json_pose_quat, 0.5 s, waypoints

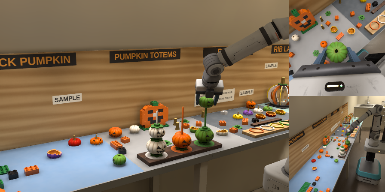R 212 -389 1011, -34 -48 -81, -80 59 -1, 66. Base. Camera 1152 578 1334, -52 -82 -22, -84 54 1
{"arm": {"position": [0.212, -0.389, 1.011], "rotation": [0.273, 0.427, -0.850, 0.144], "gripper": 0.066}, "base": [0.000, 0.000, 0.000]}

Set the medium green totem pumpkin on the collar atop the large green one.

{"arm": {"position": [0.212, -0.389, 0.933], "gripper": 0.061}}
